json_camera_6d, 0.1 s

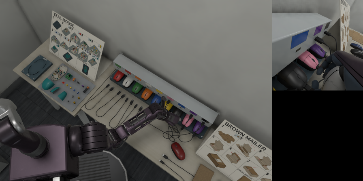R 215 155 1256, 14 14 98, 88 43 -19, 7, tips 15 25 90, 15 52 92, 5 37 62, -8 34 55, -18 33 50. Base. Camera 1293, 2 -43 -90
{"arm": {"position": [0.215, 0.155, 1.256], "rotation": [0.445, -0.893, 0.059, 0.884, 0.428, -0.189], "gripper": 0.007, "thumb": [0.015, 0.025, 0.090], "index": [0.015, 0.052, 0.092], "middle": [0.005, 0.037, 0.062], "ring": [-0.008, 0.034, 0.055], "little": [-0.018, 0.033, 0.050]}, "base": [0.000, 0.000, 0.000]}

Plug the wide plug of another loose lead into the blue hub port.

{"arm": {"position": [0.209, 0.166, 1.272], "rotation": [0.398, -0.912, 0.100, 0.910, 0.380, -0.164], "gripper": 0.006, "thumb": [0.015, 0.025, 0.090], "index": [0.015, 0.050, 0.091], "middle": [0.005, 0.037, 0.061], "ring": [-0.008, 0.034, 0.055], "little": [-0.017, 0.033, 0.050]}, "base": [0.000, 0.000, 0.000]}
